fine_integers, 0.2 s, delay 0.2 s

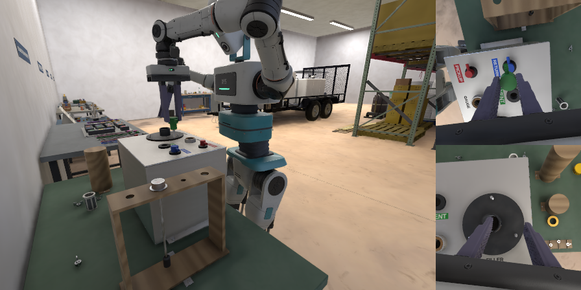R 409 -148 391, 36 9 -93, 1 -100 -9, 62. L 427 164 420, -1 1 -100, 98 19 -1, 31. Base. Camera 576 847 522, -40 -87 -28, -91 42 -2
40864,-14805,39089,-29977,83,-5617,6159,42697,16409,41963,-19905,-24141,-38,3126,0,0,0

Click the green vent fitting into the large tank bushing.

40868,-14816,39114,-29964,78,-5606,6159,44653,8333,38951,-19954,-24204,10,28,-5,-1,1
